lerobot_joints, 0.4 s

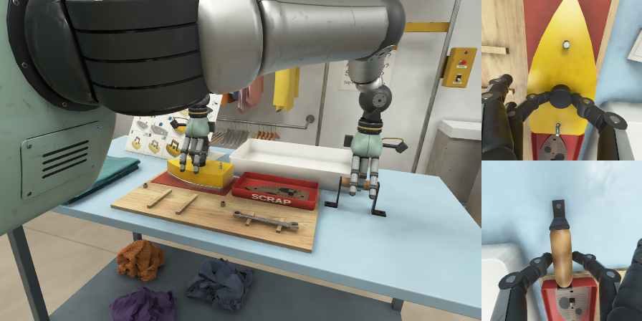R joints 103 41 -132 49 -70 29 -79, 626 -512 88, -1 0 -100, -100 2 1, 26, tips 0 -22 146, 23 103 129, 0 22 147, -23 102 129. L joints 101 -4 -119 58 -68 24 -26, 622 -20 89, 1 -2 -100, 100 -1 1, 26, tips 0 22 144, 23 -78 145, 0 -22 146, -23 -78 145. Torso joints 707. Base. Camera -168 -405 417, 89 28 -35, 31 -95 3
{"right_j1.pos": 102.8, "right_j2.pos": 40.6, "right_j3.pos": -132.4, "right_j4.pos": 49.1, "right_j5.pos": -69.9, "right_j6.pos": 29.0, "right_j7.pos": -78.9, "right_grip.pos": 21, "right_thumb_x.pos": 0.0, "right_thumb_y.pos": -21.9, "right_thumb_z.pos": 145.6, "right_index_x.pos": 23.0, "right_index_y.pos": 102.8, "right_index_z.pos": 129.0, "right_middle_x.pos": 0.0, "right_middle_y.pos": 21.7, "right_middle_z.pos": 147.1, "right_ring_x.pos": -23.0, "right_ring_y.pos": 102.5, "right_ring_z.pos": 129.2, "left_j1.pos": 100.5, "left_j2.pos": -4.4, "left_j3.pos": -118.5, "left_j4.pos": 58.2, "left_j5.pos": -68.5, "left_j6.pos": 23.9, "left_j7.pos": -25.6, "left_grip.pos": 21, "left_thumb_x.pos": 0.0, "left_thumb_y.pos": 21.6, "left_thumb_z.pos": 143.7, "left_index_x.pos": 23.0, "left_index_y.pos": -77.9, "left_index_z.pos": 144.8, "left_middle_x.pos": 0.0, "left_middle_y.pos": -22.3, "left_middle_z.pos": 145.5, "left_ring_x.pos": -23.0, "left_ring_y.pos": -77.6, "left_ring_z.pos": 144.9, "t1.pos": 707.0, "forward.pos": 0.0, "left.pos": 0.0, "turn_left.pos": 0.0}

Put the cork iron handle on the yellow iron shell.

{"right_j1.pos": 104.2, "right_j2.pos": 40.4, "right_j3.pos": -132.8, "right_j4.pos": 48.9, "right_j5.pos": -71.3, "right_j6.pos": 29.6, "right_j7.pos": -79.6, "right_grip.pos": 6, "right_thumb_x.pos": 0.0, "right_thumb_y.pos": 10.5, "right_thumb_z.pos": 128.7, "right_index_x.pos": 23.0, "right_index_y.pos": 93.3, "right_index_z.pos": 136.9, "right_middle_x.pos": 0.0, "right_middle_y.pos": -24.8, "right_middle_z.pos": 118.2, "right_ring_x.pos": -23.0, "right_ring_y.pos": 93.0, "right_ring_z.pos": 137.1, "left_j1.pos": 100.1, "left_j2.pos": -4.4, "left_j3.pos": -118.7, "left_j4.pos": 58.3, "left_j5.pos": -68.1, "left_j6.pos": 23.5, "left_j7.pos": -25.6, "left_grip.pos": 9, "left_thumb_x.pos": 0.0, "left_thumb_y.pos": -7.4, "left_thumb_z.pos": 130.0, "left_index_x.pos": 23.0, "left_index_y.pos": -77.5, "left_index_z.pos": 145.0, "left_middle_x.pos": 0.0, "left_middle_y.pos": 21.9, "left_middle_z.pos": 120.0, "left_ring_x.pos": -23.0, "left_ring_y.pos": -77.7, "left_ring_z.pos": 144.8, "t1.pos": 706.6, "forward.pos": 0.0, "left.pos": 0.2, "turn_left.pos": 0.0}
